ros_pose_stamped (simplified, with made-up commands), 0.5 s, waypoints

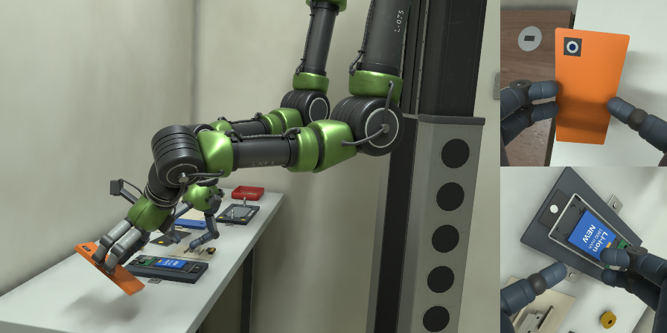R 440 26 50, 37 26 -89, 83 33 44, 31, tips 0 -24 130, 12 23 131, -12 24 131. L 561 261 94, 57 5 -82, -26 -94 -24, 45, tips 0 31 129, 12 -31 131, -12 -31 131. Base. Camera 442 1075 410, -13 -98 -17, -99 13 5
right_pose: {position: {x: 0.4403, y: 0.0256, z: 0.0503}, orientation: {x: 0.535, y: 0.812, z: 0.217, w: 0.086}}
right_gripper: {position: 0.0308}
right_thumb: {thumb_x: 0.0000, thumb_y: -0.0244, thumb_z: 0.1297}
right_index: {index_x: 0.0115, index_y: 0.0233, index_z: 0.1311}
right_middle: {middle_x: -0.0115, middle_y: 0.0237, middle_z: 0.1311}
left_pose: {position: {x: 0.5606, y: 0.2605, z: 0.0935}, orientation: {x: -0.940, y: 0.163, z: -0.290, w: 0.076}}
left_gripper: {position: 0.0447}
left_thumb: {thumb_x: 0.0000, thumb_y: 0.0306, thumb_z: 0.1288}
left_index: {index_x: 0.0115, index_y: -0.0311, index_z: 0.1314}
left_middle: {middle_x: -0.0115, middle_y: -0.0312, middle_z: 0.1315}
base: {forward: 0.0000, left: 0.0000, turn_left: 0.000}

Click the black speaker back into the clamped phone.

right_pose: {position: {x: 0.4190, y: -0.0019, z: 0.0501}, orientation: {x: 0.741, y: 0.589, z: 0.320, w: 0.035}}
right_thumb: {thumb_x: 0.0000, thumb_y: -0.0244, thumb_z: 0.1298}
right_index: {index_x: 0.0115, index_y: 0.0232, index_z: 0.1312}
right_middle: {middle_x: -0.0115, middle_y: 0.0239, middle_z: 0.1312}
left_pose: {position: {x: 0.5606, y: 0.2606, z: 0.0936}, orientation: {x: -0.940, y: 0.162, z: -0.290, w: 0.076}}
left_gripper: {position: 0.0292}
left_thumb: {thumb_x: 0.0000, thumb_y: 0.0080, thumb_z: 0.1174}
left_index: {index_x: 0.0115, index_y: -0.0107, index_z: 0.1220}
left_middle: {middle_x: -0.0115, middle_y: -0.0107, middle_z: 0.1220}
base: {forward: 0.0002, left: 0.0001, turn_left: 0.000}
